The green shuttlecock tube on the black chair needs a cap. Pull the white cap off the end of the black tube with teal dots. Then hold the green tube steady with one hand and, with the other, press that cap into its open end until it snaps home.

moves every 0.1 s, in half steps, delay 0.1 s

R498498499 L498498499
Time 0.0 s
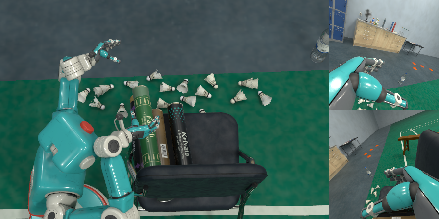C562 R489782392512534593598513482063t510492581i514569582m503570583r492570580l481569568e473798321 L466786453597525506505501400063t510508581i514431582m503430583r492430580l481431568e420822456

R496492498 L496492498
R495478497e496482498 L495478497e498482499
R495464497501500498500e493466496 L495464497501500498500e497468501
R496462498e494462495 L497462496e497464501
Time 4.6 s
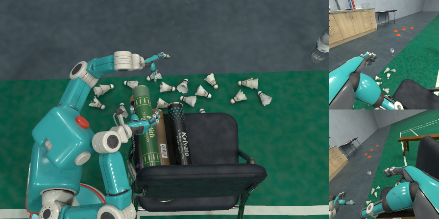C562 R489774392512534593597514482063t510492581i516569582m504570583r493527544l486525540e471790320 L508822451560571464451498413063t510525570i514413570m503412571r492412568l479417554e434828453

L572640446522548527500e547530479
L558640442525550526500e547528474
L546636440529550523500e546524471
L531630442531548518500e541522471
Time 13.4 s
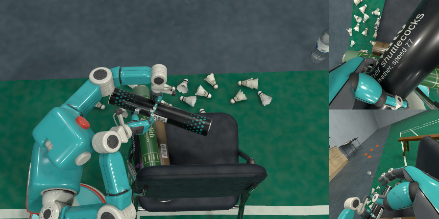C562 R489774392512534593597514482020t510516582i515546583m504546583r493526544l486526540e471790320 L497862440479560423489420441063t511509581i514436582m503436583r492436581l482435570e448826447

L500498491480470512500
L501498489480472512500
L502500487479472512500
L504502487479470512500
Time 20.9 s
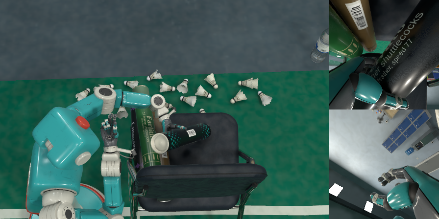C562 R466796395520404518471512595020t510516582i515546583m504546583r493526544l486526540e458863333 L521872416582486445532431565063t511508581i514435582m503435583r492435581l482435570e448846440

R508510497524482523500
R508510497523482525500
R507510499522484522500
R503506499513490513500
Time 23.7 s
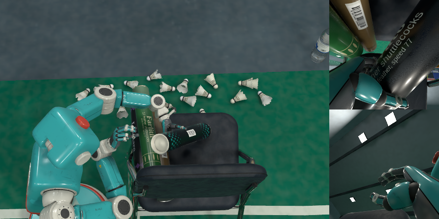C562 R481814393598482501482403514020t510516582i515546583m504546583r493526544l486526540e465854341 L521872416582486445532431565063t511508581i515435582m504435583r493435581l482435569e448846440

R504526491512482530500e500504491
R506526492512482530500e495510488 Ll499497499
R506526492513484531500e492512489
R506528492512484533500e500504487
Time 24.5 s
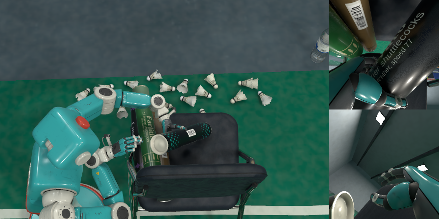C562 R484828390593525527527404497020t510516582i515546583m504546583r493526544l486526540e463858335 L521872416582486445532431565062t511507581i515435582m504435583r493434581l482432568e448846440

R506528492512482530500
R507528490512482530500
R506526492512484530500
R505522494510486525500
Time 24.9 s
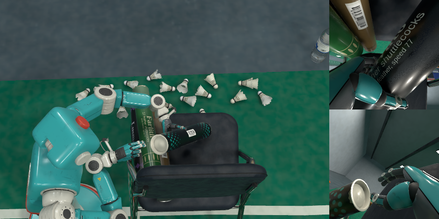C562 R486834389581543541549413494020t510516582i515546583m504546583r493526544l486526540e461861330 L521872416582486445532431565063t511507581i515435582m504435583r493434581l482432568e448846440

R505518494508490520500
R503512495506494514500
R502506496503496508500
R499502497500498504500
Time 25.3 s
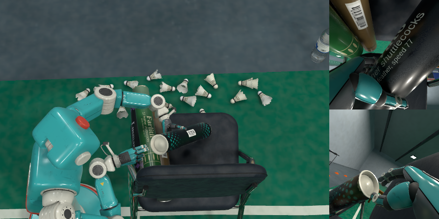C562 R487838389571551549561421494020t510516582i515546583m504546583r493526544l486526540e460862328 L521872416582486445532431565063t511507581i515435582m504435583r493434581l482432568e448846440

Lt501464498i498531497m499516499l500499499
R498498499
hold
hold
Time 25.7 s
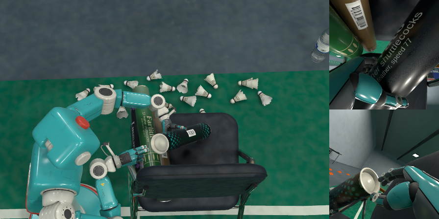C562 R487838389570552549562422494020t510516582i515546583m504546583r493526544l486526540e460862328 L521872416582486445532431565061t513506581i514435582m503435584r493435582l482432567e448846440

hold
R505502503t500499500i500501500m500502500
R516508508
R525512513499500502500m500501500 Lt497464498m501516499l500499500
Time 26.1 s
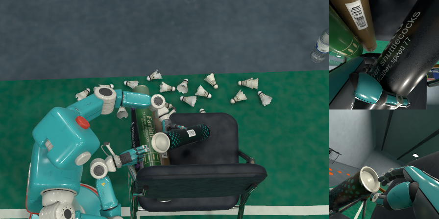C562 R488839389570552549562422494021t510515582i515546583m504547583r493526544l486526540e460862328 L521872416582486445532431565062t513507581i513434582m503435584r492435582l482431567e448846440

R529516514498500504500e511490501
R523516512
R515516510 Lt496464498l500502501
R509512509
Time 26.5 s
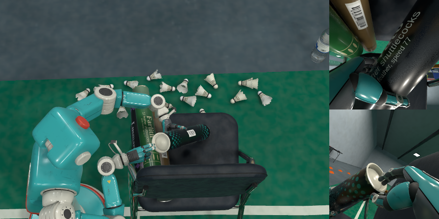C562 R494843393569554548563423495022t510515582i515547583m504547583r493526544l486526540e461861328 L521872416582486445532431565062t513507581i514435582m503435584r493435582l482431567e448846440

R506508505
R502504501
hold
R498500499
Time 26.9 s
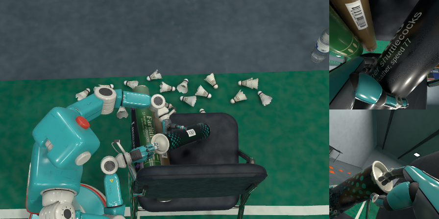C562 R495844394569554548563423495022t510515582i515547583m504547583r493526544l486526540e461861328 L521872416582486445532431565062t511507581i514435582m503435584r493435582l482432568e448846440

Rt500505500i500495500m500495500
hold
Ri500495500m500495500
Rt500504500i500495500m500495500
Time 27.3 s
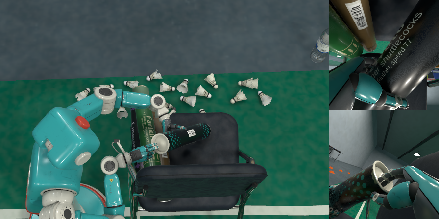C562 R495844394569554548563423495014t510519582i515543583m504543583r493526544l486526540e461861328 L521872416582486445532431565063t511508581i514435582m503435584r493435582l482432568e448846440

Ri500495500m500495500
Rt500504500i500495500m500494500
Rt500504500i500495500m500494500
Rt500504500i500495500m500494500
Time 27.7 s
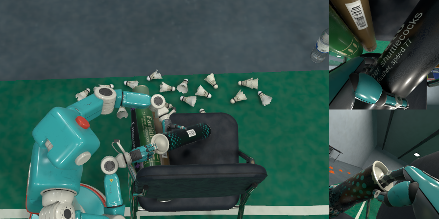C562 R495844394569554548563423495005t510522582i515537583m504537583r493526544l486526540e461861328 L521872416582486445532431565063t511508581i514435582m503435584r493435582l482432568e448846440

Rt500504499i500498499m500498498
Rt501512495i499495497m499495496r500500499l501500499
Rt503521490i498492495m499492494r500500498l501500498
Rt503525487i497491494m499490494
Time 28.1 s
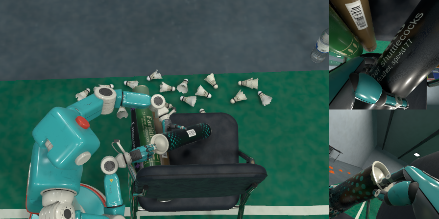C562 R495844394569554548563423495002t510523582i516534583m504535583r493527543l486526539e461861328 L521872416582486445532431565063t511508581i514435582m503435584r493435582l482432568e448846440

Rt503523488i497491494m500490494r500500498l500500498
R496496498i498488494m499487493r500500498
R494492495m499487493l500500498
R489486490r500500498
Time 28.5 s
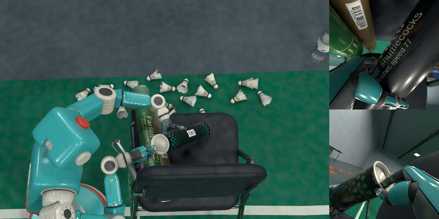C562 R495844394569554548563423495000t509525581i514534582m503536583r494526540l486526537e461861328 L521872416582486445532431565063t511508581i514435582m503435584r493435582l482432568e448846440

R487482487t503523488i497490495
R485480486
R483476485t503524487r500501498l500500499
R483478485
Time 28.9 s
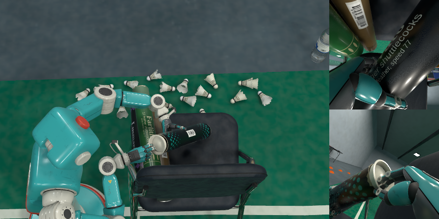C562 R493841392569554548563423495000t509527581i517531581m504533582r494526539l486526535e461861328 L521872416582486445532431565063t510507581i514435582m503435584r493434581l482432568e448846440

R483476485
R481476484
R481476484
R485480486t506522488m498487492r500501499l500501499 Lt500464498i500530498r499508501l500499499
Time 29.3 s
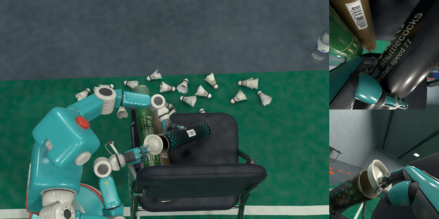C562 R489836389569554548563423495000t508527581i517532581m504534583r494527537l486526535e462860328 L521872416582486445532431565063t510507581i514435582m503435584r493434581l482432568e448846440

R491488491
Re508494497
hold
Rt507522488i495491496
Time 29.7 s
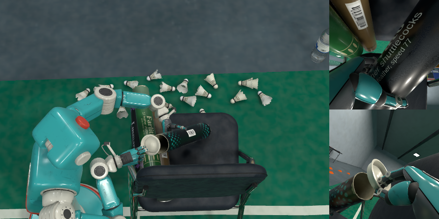C562 R488834387569554548563423495000t508527581i517532581m505535583r494528537l486527534e463860328 L521872416582486445532431565061t511506581i514435582m503435584r492435582l482431567e448846440

R496498498 L496496498t499468499i499529498m501515499r500507501l500499500
Rt508521489 L496494500503502499500t498474500i499525499m501513499r500506501
L492490503505506498500t498478501i499523500m500512499
L487486509511512496500t497482501i500522500m500511499r500505501l500501501
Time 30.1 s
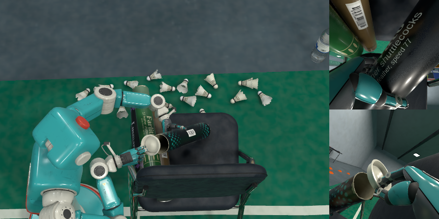C562 R488834387569554548563423495000t509526581i517532582m505535583r494528537l486527534e463860328 L521871416582486444532431564063t511507581i514434582m504434584r492434582l481430567e448845441

Rt507521489 L479484514516518495500t497484502i500521501m500511500
L476484521520524492500t497486501i500520501r500504501
Rt507520489m498488492 L473486522522528491500t497487501m501510500l500501501
L473486522523528489500i499519501
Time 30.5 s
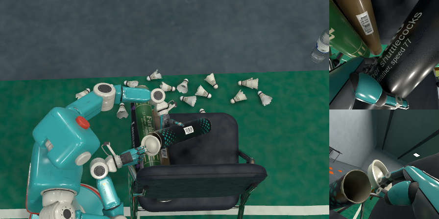C562 R488834387569554548563423495000t510526581i517532582m505534583r494528537l486527534e463860328 L517869420572490431538422550063t511508581i514434582m503434583r492434582l482431567e448842443

L473486522522528491500t497488501
L473486522522528491500l500501501
L474486521523528489500i500518501m500509500
L475488519523528489500
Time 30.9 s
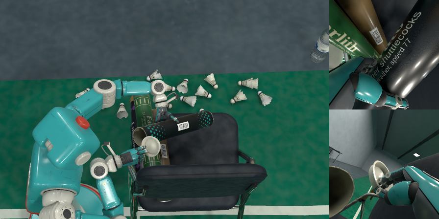C562 R488834387569554548563423495000t511526581i517532582m504534582r494528537l486527534e463860328 L511866425553500415540412525063t511508581i514434582m503434583r493434582l482432568e449838444

L477488520522530491500
L477486520522530491500
Ri495489494m499489493 L478486518523528489500
L478488518523528489500t497489501i500519501m500510500l500499499
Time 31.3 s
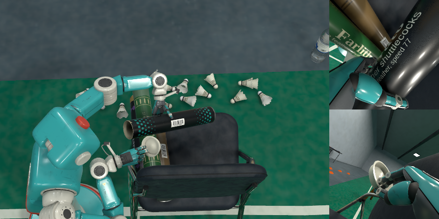C562 R488834387569554548563423495000t511526581i517532582m504534582r494528537l486527534e463860328 L506864429537511408538407504063t511508581i514434582m503434583r493434582l482433568e450834444

L479488516522528491500i499518501m500509500l500501501
Rt506520490i497490495m499490494 L479488514522528491500l500499499
L481490515523530489500
L482490513521530488500
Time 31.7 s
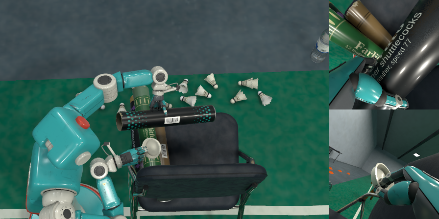C562 R488834387569554548563423495000t512526581i516533582m504533582r494528537l486527534e463860328 L502863433518525405530406481063t511508581i514434582m503434583r492434582l482433568e451831445

Rt503517492m500492496 L483490512521528488500r500504500l500498499
Rt502515494i496492496m500494497 L485490513521528488500
L485492513521528488500
Rt502516493 L487494509521530488500
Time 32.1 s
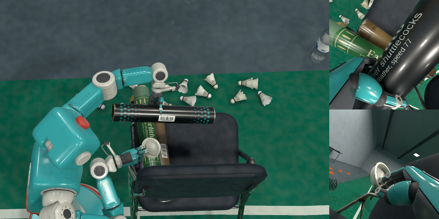C562 R488834387569554548563423495000t513525582i515533583m502532582r494528537l486527534e463860328 L498862437498541409514410459063t511508581i514434582m503434583r492434581l482430567e450828446

Ri498492496 L490496506521530488500
L493496505520528488500
Rt501515493 L494496504520528488500i500518501r500505501
L494496504520528488500
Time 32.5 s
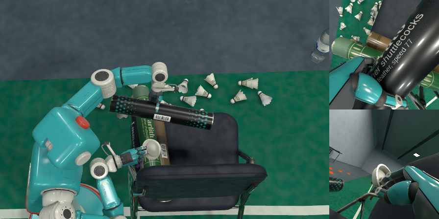C562 R488834387569554548563423495000t513526582i515534583m502532582r494528537l486527534e463860328 L497862439485554417498416446063t511508581i514434582m503434583r492434581l482430567e449827447

Rt500515493 L496498504520528488500
L498500504520530488500
L500502500519530485500
L504504497519528485500
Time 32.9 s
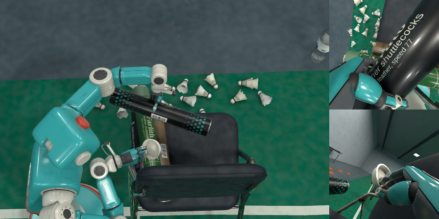C562 R488834387569554548563423495000t512526582i515533582m502532582r494528537l486527534e463860328 L497862440474567430478426437063t511508581i514434582m503434583r492434581l482430567e448827448

Rt499515493 L507506495519528485500e503492499
L508506493517528484500e503496499
L508508493518528482500
L508510493518528482500
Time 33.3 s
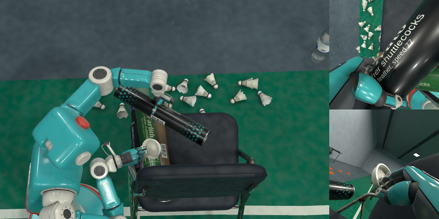C562 R488834387569554548563423495000t511526582i515533582m502533582r494528537l486527534e463860328 L498864440469578446456438435063t511508581i514434582m503434583r492434581l482430567e447826448

L511510492517530484500
L515514487515530483500
L519518485514528480500
L521520484515528479500
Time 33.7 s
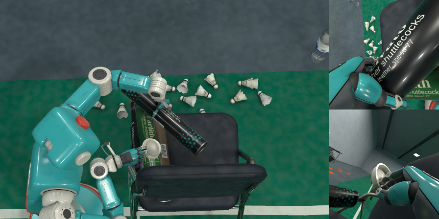C562 R488834387569554548563423495000t511526582i515533582m502533582r494528537l486527534e463860328 L502868439470588464436453440063t511508581i514434582m503434583r492434581l482430567e447827448

Rt499515494m501493496 L524520483515528479500
L525522481513528479500
L525522481513530479500
L528526480511530479500
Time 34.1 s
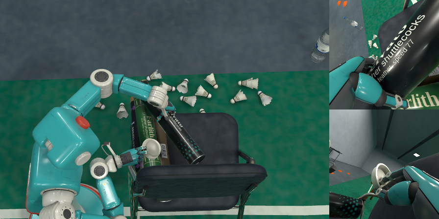C562 R488834387569554548563423495000t510525582i515533582m501533582r494528537l486527534e463860328 L507873436477595479418470451063t511508581i514434582m503434583r492434581l482430567e448830447

L531528478507528477500
L533532474505528476500
L534534472503530477500
Rt499516493 L535534475503528477500
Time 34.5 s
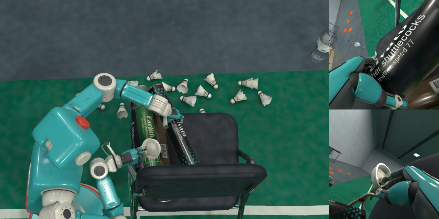C562 R488834387569554548563423495000t510525582i515533582m501533582r494528537l486527534e463860328 L515880432490599488406487470063t511508581i514434582m503434583r492434581l482430567e450834444

L534538477503526477500
L525550481503522481500
L516562486502514487500
L507574490501508494500
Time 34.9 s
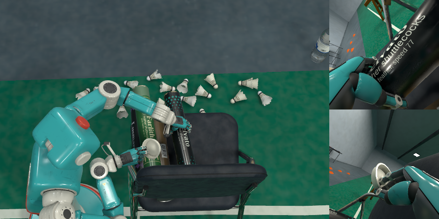C562 R488834387569554548563423495000t510525582i515533582m501533582r494528537l486527534e463860328 L522890428502600491401501487063t510508581i513433582m503434583r492434581l482430567e453841439

L502578492
L498566495501500498500
Rt498516493 L496550498
L495530497
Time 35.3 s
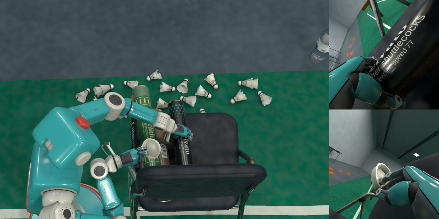C562 R488834387569554548563423495000t510525582i515533582m501533582r494528537l486527534e463860328 L524905427504600491401503489063t510508581i514434582m503434583r492433581l482430567e456848431

L495514497
hold
hold
hold
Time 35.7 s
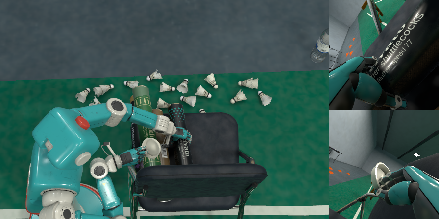C562 R488834387569554548563423495000t509525582i515533582m501533583r494528537l486527534e463860328 L523909427504600491401503489063t510508581i514434582m503434583r492433581l482430567e457849429

Lt499489501r499504501
Rt498514494i498493497 Lt499492501i499514501m500507500r499503501
Rt498513494i498494497m502493496 Lt500497501i500505501m500502500r500501500
Rt499512495i499495498m502494497 Lt500501500i500499500m500499500r500499500l500499499
Rt499511496 L496498498t500503499i500497500m500497499r500497498l500497498
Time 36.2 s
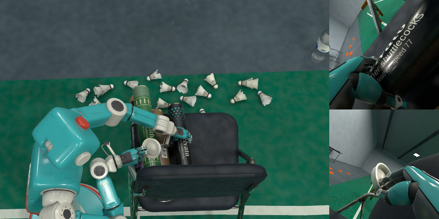C562 R488834387569554548563423495000t508525582i514533582m501533583r494528537l486527534e463860328 L523909427504600491401503489063t510510580i514432582m503432583r492432581l482430567e457849429

Ri500496498m502495497 Lt500503499i500496500m500495498r500495497l500495496
Rt500510496 Lt498507496i500489494m500488494r500491495l499493494
Rm501495497r500500501 Lt497506496i500490494m500492496r500492496l500496496
Ri499496499 Lt499503496i499491493l500499499
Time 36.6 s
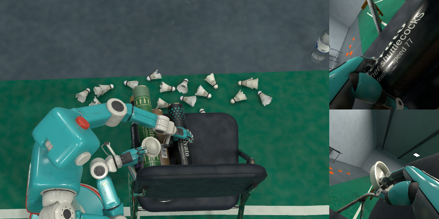C562 R488834387569554548563423495000t509525582i515533582m503534583r494528537l486527534e463860328 L524909427504600491401503489063t509518577i514423579m503422579r492424577l481423561e457849429

Lt500499500i500498498
Li500501500l500501501
Rt500509497m500495497l500500501 L495496497t501498501i500502500
Lt501499500i500500499
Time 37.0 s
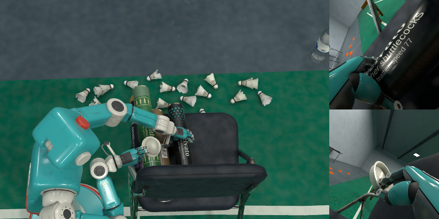C562 R488834387569554548563423495000t509525582i515533583m504535583r494528537l485527534e463860328 L524909427504600491401503489063t509517577i514424579m503422578r492422576l482424562e457849429

Li500499498
Li500498498
Li500498498
Li500498498
L495494497i500498498
L495484497i500498498e503488508
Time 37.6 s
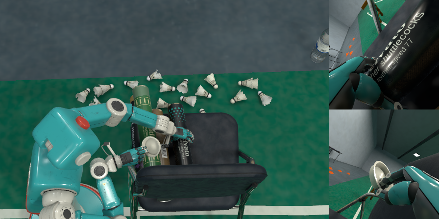C562 R488834387569554548563423495000t509525582i515533583m504535583r494528538l485527534e463860328 L523909427504600491401503489063t510516577i514424579m503422578r492422576l482424562e457849429

L496468496i500498498
L493448496i500498498
L490430497i500498498
L486416497i500498498
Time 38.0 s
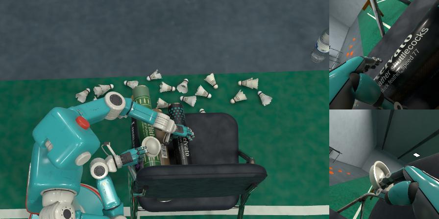C562 R488834387569554548563423495000t509525582i515533583m504535583r494528538l485527535e463859328 L523899427505600491401504489063t510516577i513425580m503422578r492422576l482424562e455843436

L482410496i501498498
L479410498i501498498
L470418501t500501499i500496496m500498498r500498499l500498499
Rt501509496 L448444510502498496500t500502499
